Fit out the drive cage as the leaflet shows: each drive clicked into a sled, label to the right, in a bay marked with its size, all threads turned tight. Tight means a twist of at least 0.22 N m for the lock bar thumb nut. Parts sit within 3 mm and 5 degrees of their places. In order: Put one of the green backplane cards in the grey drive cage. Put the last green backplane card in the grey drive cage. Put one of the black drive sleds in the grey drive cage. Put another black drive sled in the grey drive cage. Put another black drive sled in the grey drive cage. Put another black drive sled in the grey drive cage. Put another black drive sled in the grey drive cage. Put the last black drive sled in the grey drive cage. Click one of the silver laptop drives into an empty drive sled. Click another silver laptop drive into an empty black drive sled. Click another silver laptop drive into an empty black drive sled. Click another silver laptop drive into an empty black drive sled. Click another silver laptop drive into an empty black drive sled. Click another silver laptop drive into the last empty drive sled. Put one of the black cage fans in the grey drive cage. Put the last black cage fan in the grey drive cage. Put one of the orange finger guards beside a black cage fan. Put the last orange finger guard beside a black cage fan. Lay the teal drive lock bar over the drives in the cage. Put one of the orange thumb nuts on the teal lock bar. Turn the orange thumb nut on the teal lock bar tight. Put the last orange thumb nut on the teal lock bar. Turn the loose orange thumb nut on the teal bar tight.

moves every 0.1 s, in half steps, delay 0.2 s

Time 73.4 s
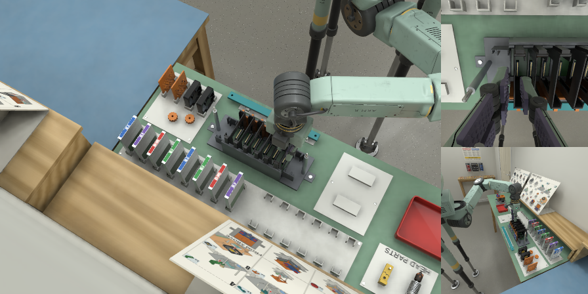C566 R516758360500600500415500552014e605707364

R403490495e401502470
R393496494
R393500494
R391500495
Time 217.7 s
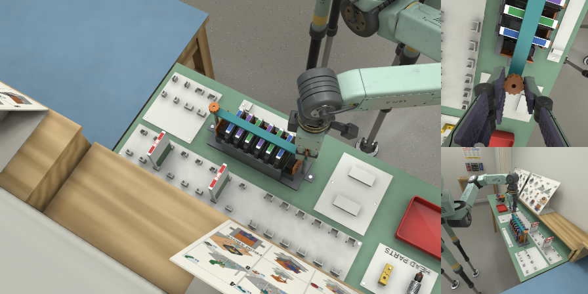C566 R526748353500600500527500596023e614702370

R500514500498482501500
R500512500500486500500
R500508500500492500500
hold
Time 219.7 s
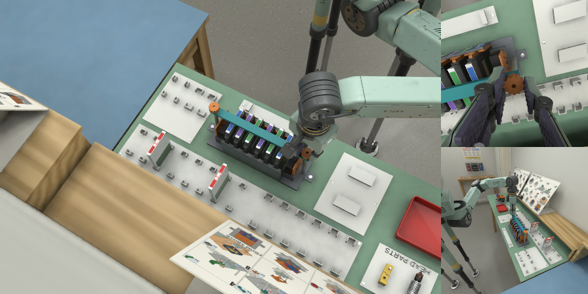C566 R527751353500600499561500421023e614711366

R498506504500610500500e500500500
R499506503500612500500e501496502
R499506503500610500500e499504498
R499506503500614500500e498508497
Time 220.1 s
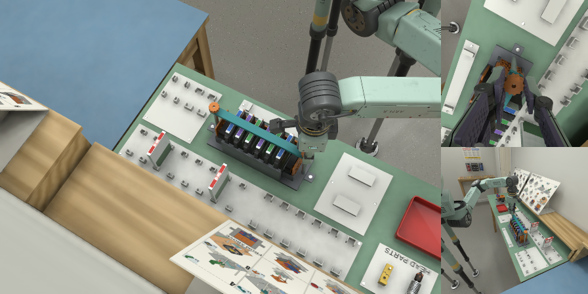C566 R526751353499600499482499402023e614712366

R499506503500610500500e498508497
R499506503500610500500e501496502
R499506503500610500500e501498502
R499506503500610500500e500500500
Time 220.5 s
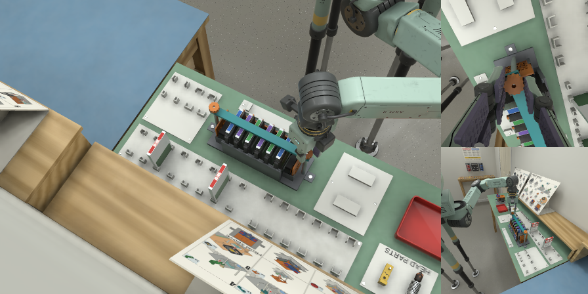C566 R526751353499600500416499446023e613712366

R499506503500610500500e498508497
R501506502500610500500e498508497
R501506502499610498500e501498502
R501506502499614498500e499502498
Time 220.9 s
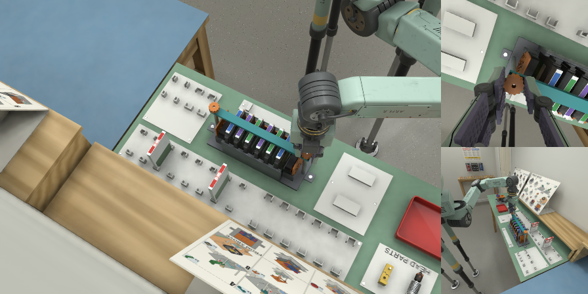C566 R526751353499600500403499526023e614712366

R500506500500606500500
R500506500500572500500
R500506500499536498510
R500506500499516498509
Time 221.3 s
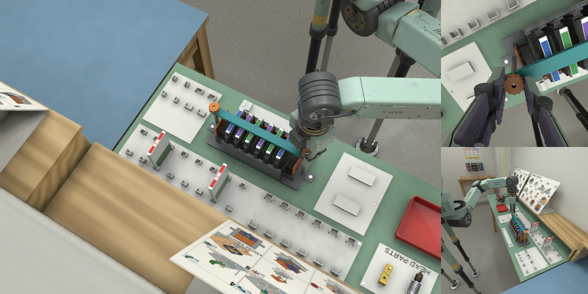C566 R526751354499600500452500588023e613714365

hold
hold
hold
hold
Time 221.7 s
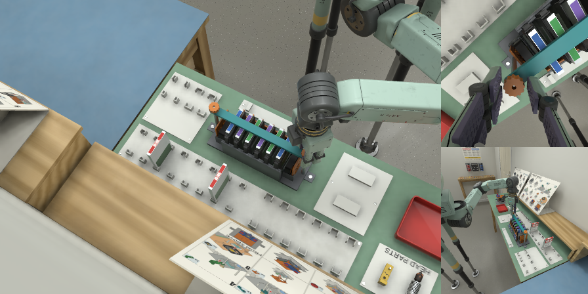C566 R526752353500600499468501595032e612716364

R500500500501454502500e505478511
R500500500501408502500
R500498500500392500500
R500500500500394500500e505448526
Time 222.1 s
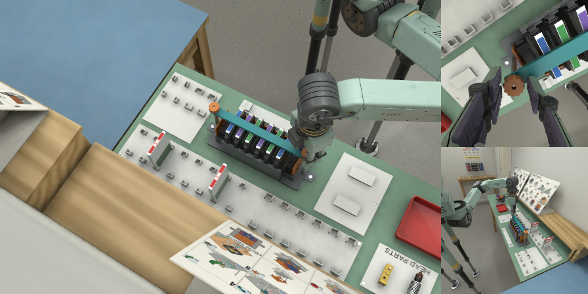C566 R526752353500600500446500584032e613715365

R500500500500394500500
R500500500501390502500e503480512
R500500500501392502500e502506499
R500500500500392500500e500500500
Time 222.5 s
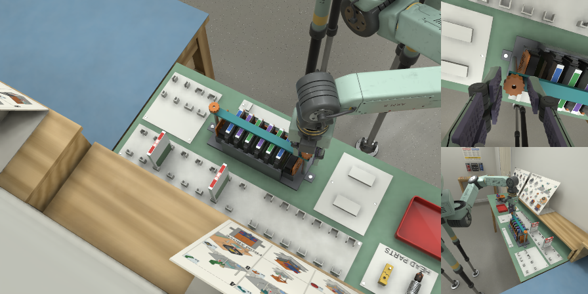C566 R526752354500600500402500518032e614703370

R500500500500392500500e499502498
R500500500500392500500e503500501
R500500500500392500500e500500500
R500500500500392500500e500500500
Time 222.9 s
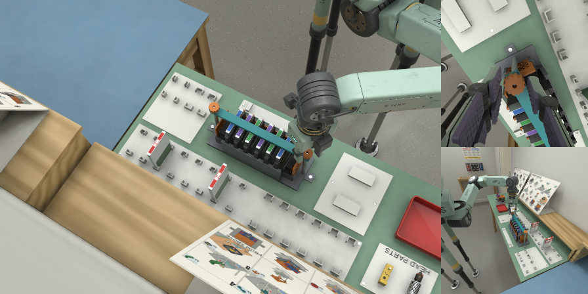C566 R526752354500600500420500440032e614704370

R500500500500392500500e502496503
R500500500500392500500e502502499
R500500500500392500500e501512494
R500500500500392500500e502504499
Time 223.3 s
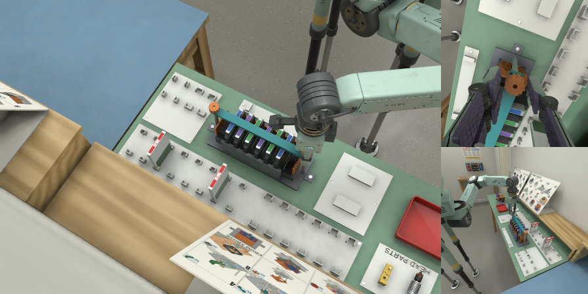C566 R526752354500600500489500401032e614703370

R500500500500390500500e501504497
R500500500500392500500e500498500
R500502500500390500500e500500500
R500500500500392500500e502504499
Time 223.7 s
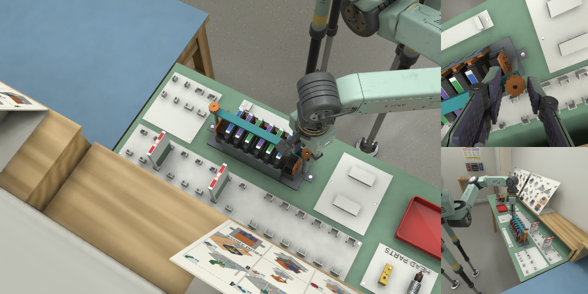C566 R526752354500600500566500425032e614704370

R500500500500392500500e501496502
R500500500500392500500e500500500
R500500500500392500500e500500500
R500500500500394500500e500500500
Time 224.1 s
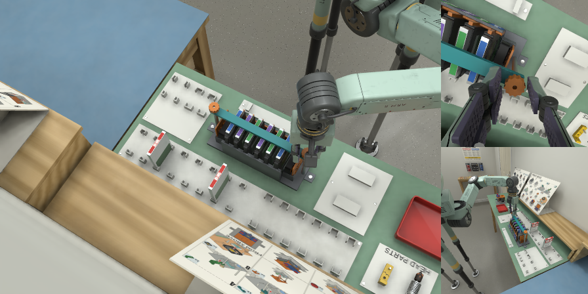C566 R526752354500600500600500498032e614704370

R500500500500392500500e499502498
R498500501500392500500e499496503
R500500500500394500500
R500500500500398500468e502470518
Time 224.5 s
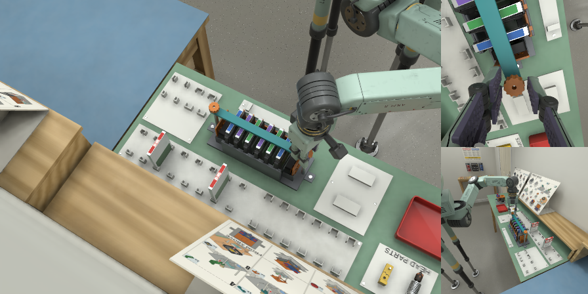C566 R526752354500600500570500571032e614704370

R500498500500436500500
R500500500
hold
hold
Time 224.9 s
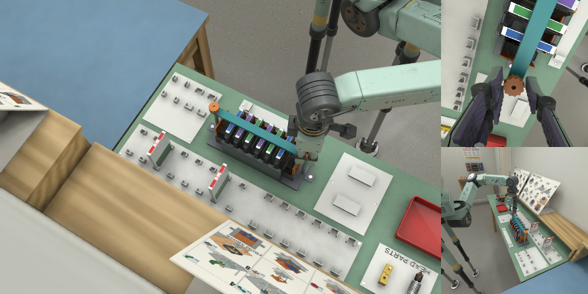C566 R526752354500600500519500598025e614699372

hold
hold
hold
hold
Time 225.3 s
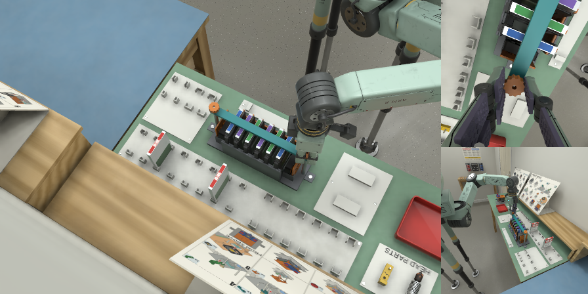C566 R526752353500600500519500598023e614699373

hold
R500500500500544500500e501530483
R500500500500590500500
R500500500500608500500
R500500500500606500500
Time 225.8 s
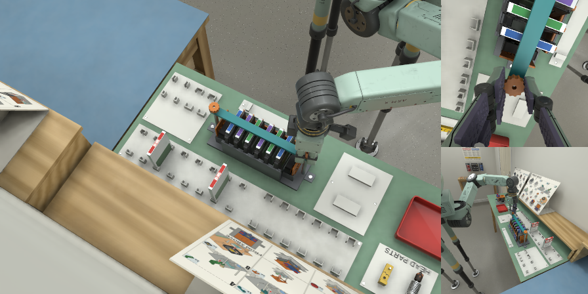C566 R526752354500600499531500595023e614702371

R500500500500606500500
R500500500500606500500e498522489
R500500500500606500500e501498502
R500500500500606500500e501498502
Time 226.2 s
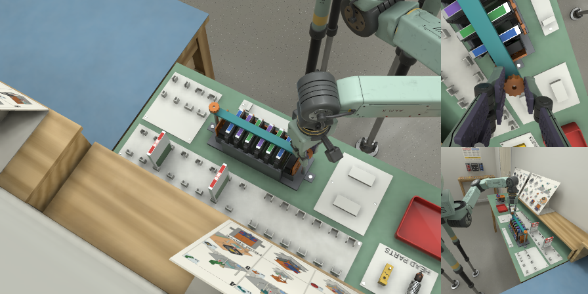C566 R526752354500600499591500542023e613712366

R500500500500606500500e497500499
R498500501500608500500e498504497
R498500501500606500500e498494501
R498500501500608500500e498496501
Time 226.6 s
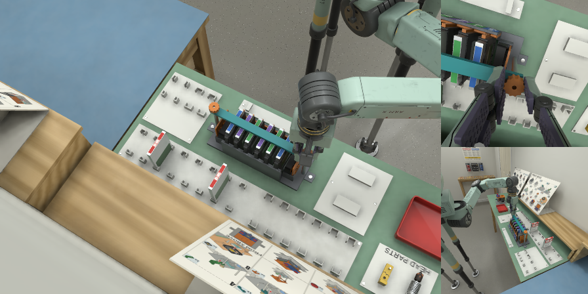C566 R527752354500600499593500463023e614712366

R498500501500606500500e498496501
R498500501499610498500e496502498
R498500501500606500500e497500499
R497500502500608500500e499492503
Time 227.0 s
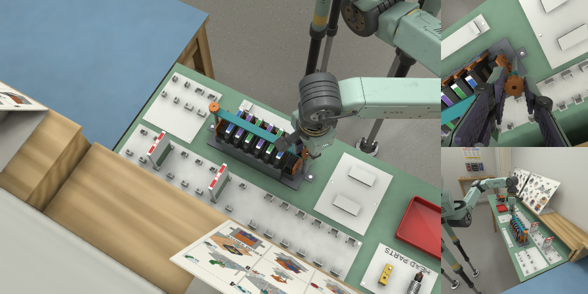C566 R527752353499600500538500407023e614712366

R497500502500610500500e499500498
R497500502500608500500e498504497
R497500502500608500500e501506497
R498500504500606500500e502494503
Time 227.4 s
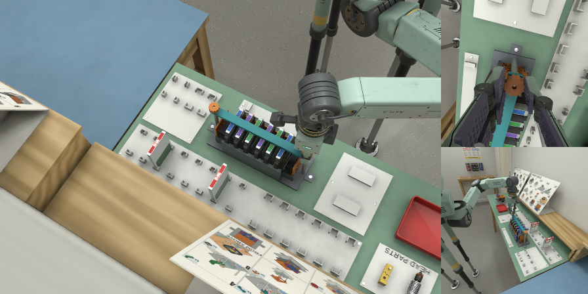C566 R527752353500600500459500409023e614712366

R498500504500608500500e499504498
R499500503500606500500e500502500
R499500503500606500500e500500500
R499500503500608500500e501496502
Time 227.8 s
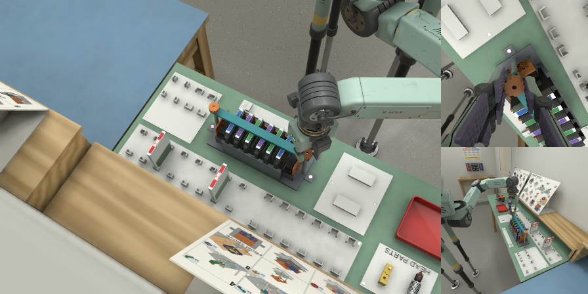C566 R526752353500600499405500467023e613713366

R499500503502610499500e499492503
R499500503502610499500e497498499
R499500503500608500500
R499500503500600500500
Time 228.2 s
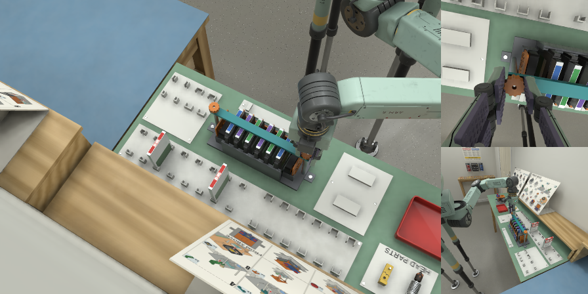C566 R526752353500600500411500546023e614712366

R499500503500572500500
R499500503500534500510
R501500502500514500509
hold
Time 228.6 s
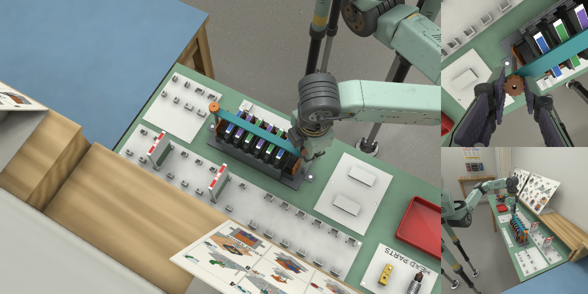C566 R526752353500600500461500592023e612718363

R500500500
hold
hold
hold
R500500500500454500500e505474511
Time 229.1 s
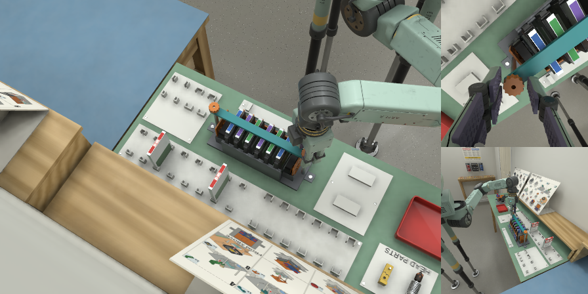C566 R526752354500600500467500594032e612719363

R500500500500408500500
R500498500500392500500
R500498500500394500500
R500500500500394500500e508448526
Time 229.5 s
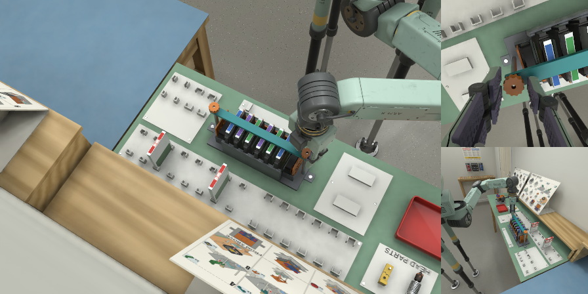C566 R526752354500600500429500571032e613714365

R500500500501390502500
R500500500501390502500e505482511
R502500499500394500500e501514494
R499500498500394500500e501508497
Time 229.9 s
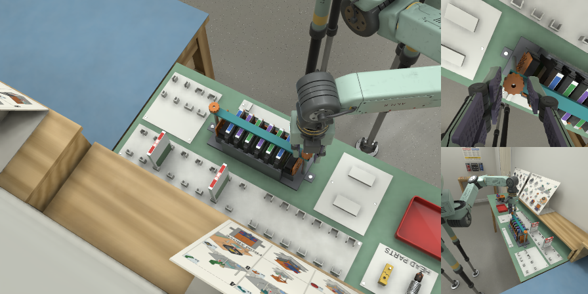C566 R526752354500600500400500496032e614703370

R500500500500394500500e500500500
R500500500500392500500e501504497
R500500500500390500500e503500501
R500500500500392500500e502502499
